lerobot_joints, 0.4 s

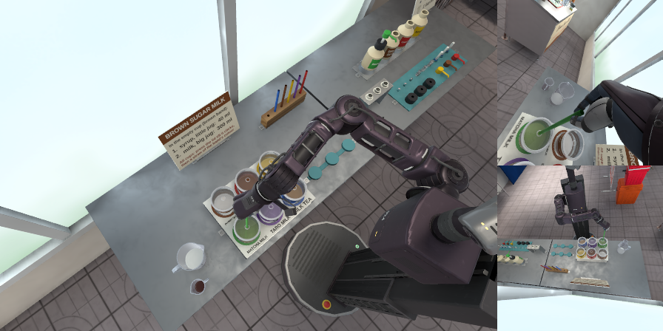R joints 100 3 -89 89 82 -59 32, 457 201 362, 0 0 -100, 51 86 0, 0, tips 13 30 104, 14 47 105, 5 37 56, -9 35 50, -18 34 45. Torso joints 742. Base. Camera 362 353 1186, 20 -32 -93, -82 -57 2
{"j1.pos": 100.0, "j2.pos": 2.8, "j3.pos": -88.8, "j4.pos": 89.2, "j5.pos": 81.5, "j6.pos": -59.3, "j7.pos": 31.9, "grip.pos": 0, "thumb_x.pos": 12.5, "thumb_y.pos": 30.2, "thumb_z.pos": 104.3, "index_x.pos": 13.6, "index_y.pos": 46.7, "index_z.pos": 105.5, "middle_x.pos": 5.4, "middle_y.pos": 36.7, "middle_z.pos": 56.0, "ring_x.pos": -8.8, "ring_y.pos": 35.1, "ring_z.pos": 49.7, "little_x.pos": -18.1, "little_y.pos": 33.8, "little_z.pos": 45.4, "t1.pos": 741.5, "forward.pos": 0.0, "left.pos": 0.0, "turn_left.pos": 0.0}

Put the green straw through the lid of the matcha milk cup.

{"j1.pos": 98.9, "j2.pos": 2.9, "j3.pos": -89.6, "j4.pos": 89.7, "j5.pos": 80.0, "j6.pos": -58.5, "j7.pos": 32.6, "grip.pos": 0, "thumb_x.pos": 13.7, "thumb_y.pos": 36.7, "thumb_z.pos": 102.5, "index_x.pos": 14.5, "index_y.pos": 40.5, "index_z.pos": 103.5, "middle_x.pos": 5.3, "middle_y.pos": 36.6, "middle_z.pos": 56.5, "ring_x.pos": -8.5, "ring_y.pos": 34.9, "ring_z.pos": 50.0, "little_x.pos": -17.8, "little_y.pos": 33.8, "little_z.pos": 45.5, "t1.pos": 741.5, "forward.pos": -0.1, "left.pos": 0.0, "turn_left.pos": 0.0}
